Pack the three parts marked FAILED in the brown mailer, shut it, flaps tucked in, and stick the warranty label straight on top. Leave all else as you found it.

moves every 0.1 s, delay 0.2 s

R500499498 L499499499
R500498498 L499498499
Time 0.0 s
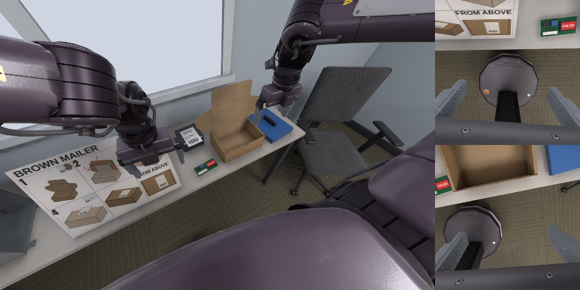C552 R549589349500600500593500538110e597504293 L461592302500600500593500538110e427483240

R499494499e498495502 L500495498e501496502
R499489499e498489502 L500490498e500490502
R499485498e498484502 L499485498e500485503
R500481498e499481502 L499481498e500482502
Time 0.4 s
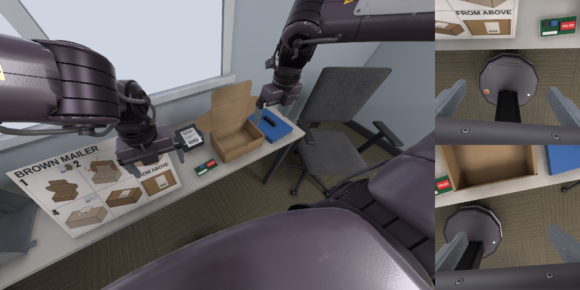C552 R549588349500600500593500538110e597505293 L461591302500600500593500538110e427484240

R500476498e498479501 L500477499e501480501
R499473499e497477500 L500473499e501479498
R499475499e497478501 L499476498e501480500
R500479498e498479502 L499480498e500480502
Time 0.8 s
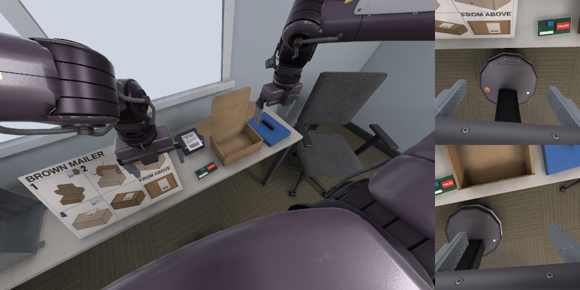C552 R549587349500600500593500538110e597505293 L461591302500600500593500538110e427484239

R500480498e499480502 L499481499e501480503
R499479499e498479502 L500479499e501480502
R499478499e498479502 L500478499e500480502
R500479498e499479502 L500480498e500480502
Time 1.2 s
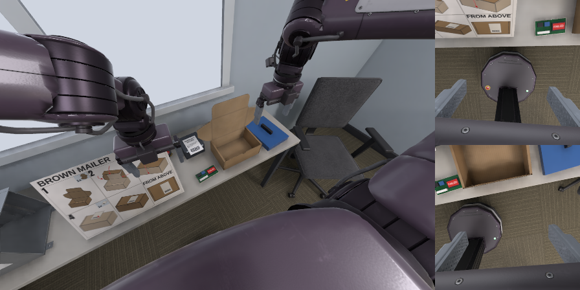C552 R549587349500600500593500538110e597505292 L461590302500600500593500538110e427484239

R500479498e499479501 L499480498e500480502
R499480498e498479502 L499480498e501480502
R499479498e498479502 L499479499e501480502
R500479498e498480502 L499480499e500480503
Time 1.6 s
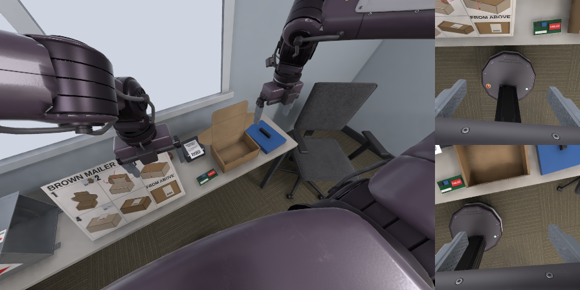C552 R549587349500600500593500538110e597505292 L461590302500600500593500538110e427484239

R500478499e498479502 L500479498e500480502
R499478499e498479502 L500478498e500480502
R499479498e498479502 L499478498e501480502
R500479498e498479502 L499480498e501480502
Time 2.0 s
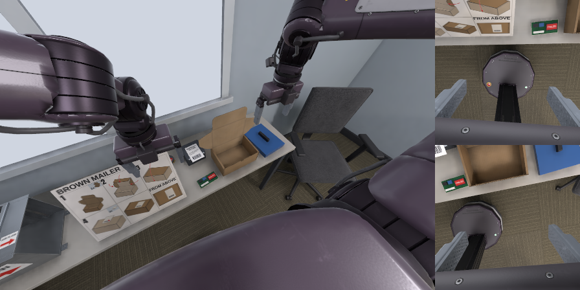C552 R549587349500600500593500538110e597505292 L461590302500600500593500538110e427484239

R500478498e498479501 L499479498e501480502
R499479498e498480502 L500480499e501481503
R499480498e498480502 L500480499e501481503
R500480498e498480502 L499480498e501481503
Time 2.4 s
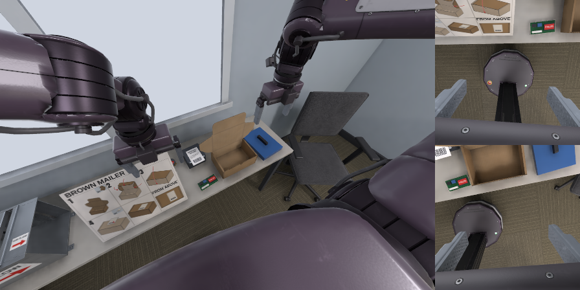C552 R549587349500600500593500538110e597505292 L461590302500600500593500538110e427484238

R500479498e498479502 L499479498e500480502
R499480498e498480503 L499481498e500480503
R499484498e499481504 L500484498e501481506
R499489498e499486503 L500489498e501486506
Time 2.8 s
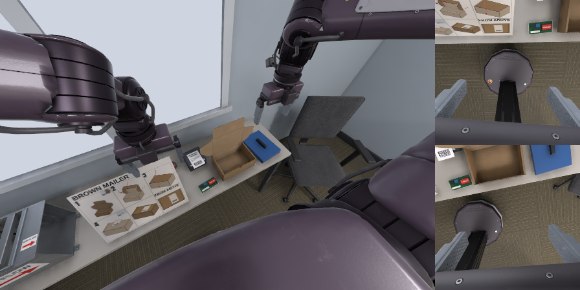C552 R549587349500600500593500538110e597505292 L461590302500600500593500538110e427484238

R500494499e498492502 L499494499e501493504
Re498498502 L499498499
hold
R499498498
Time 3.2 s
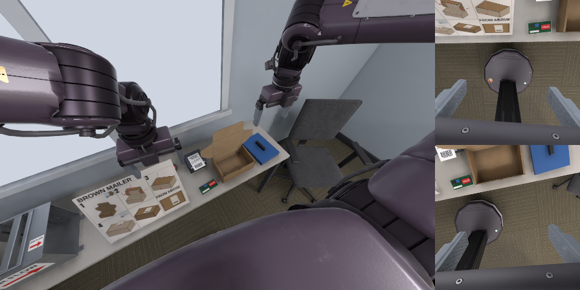C552 R549589349500600500593500538110e597505293 L461592302500600500593500538110e427483240

hold
hold
L492496519500496500500e496508516
L484494541500493500500e498513528
L481495550500492500500e507513531
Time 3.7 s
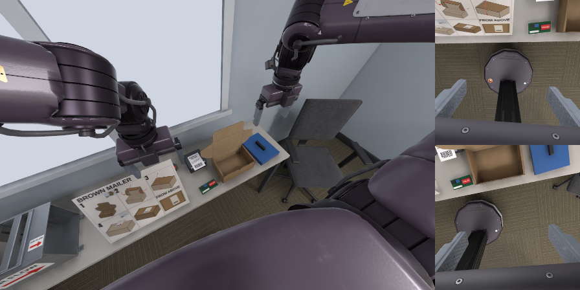C552 R549589349500600500593500538110e598505293 L461592303500600500592500538110e427483240

L481495551500491500500
L482493549501491500500
L483492547501492500500
L483493546501492500500
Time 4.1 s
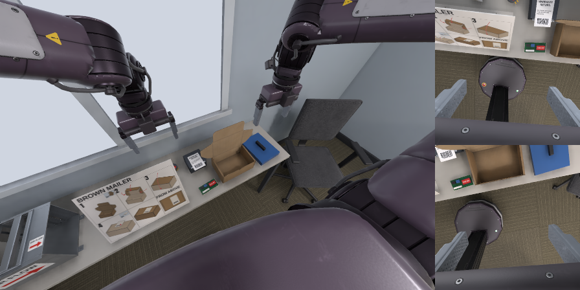C552 R549589349500600500593500538110e598504292 L453589325500600499587500550110e429488251

L483494543501492500500
L489496526501495500500
L496499508
hold
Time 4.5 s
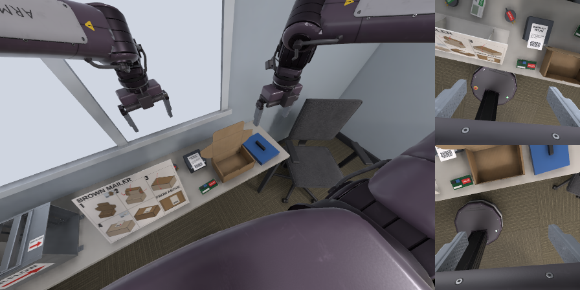C552 R549589348500600500593500538110e598505292 L446587345500600500580500560110e435496264

hold
hold
hold
L499499498
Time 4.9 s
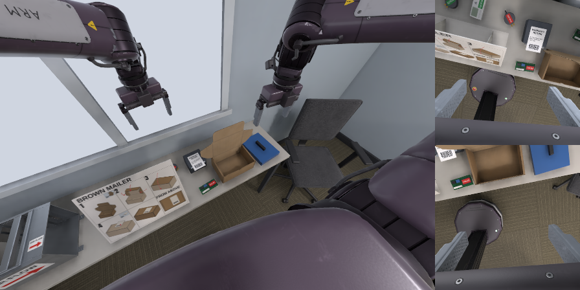C552 R549589348500600500593500538110e598505292 L446587346500600500580500560110e436497265

L498499498
hold
L499498497
hold
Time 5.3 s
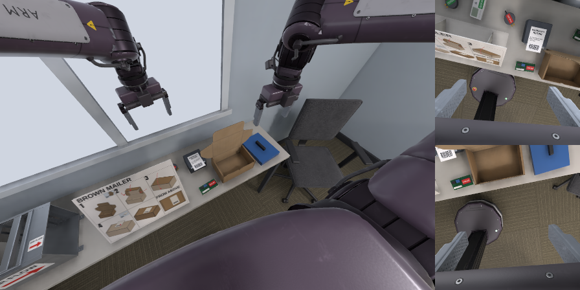C552 R549589348500600500593500538110e598505292 L446587346500600500580500560110e436497264

hold
hold
L500502499500499500500
L501506499500497499500
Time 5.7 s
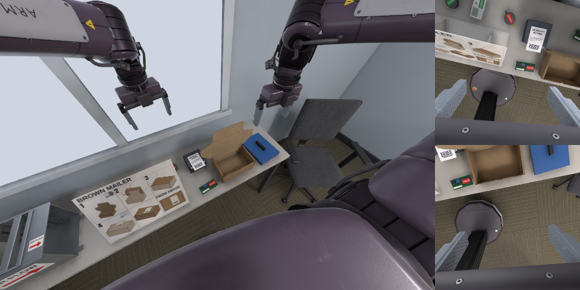C552 R549589348500600500593500538110e598505292 L446586345500600500580500560110e436497264

L503510498500496498500
L505515498500494497500
L508519497500492496500
L510522497501491495500e491511508
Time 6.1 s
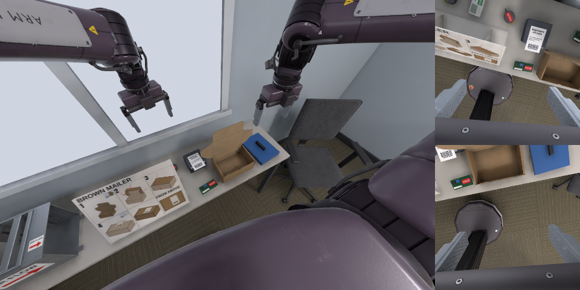C552 R549589348500600500593500538110e598505292 L447590346502600500577498564110e434498265

L512525497501489494500e489512508
L514528496500487492500e485516510
L517530495500484491500e483519510
L519531495500482490500
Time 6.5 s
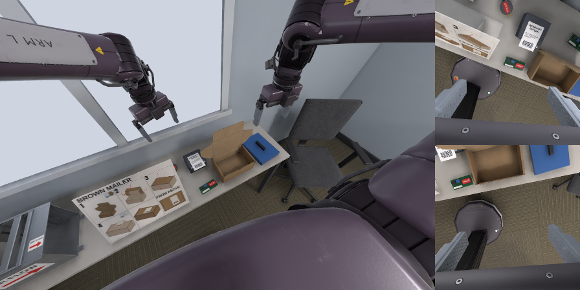C552 R549589348500600500593500538110e598505292 L452601345510599501566492575110e430502268

L522531494499480489500
L525531493498478488500e480526509
L527530492497476487500e480528508
L529528491496473485500e478531506
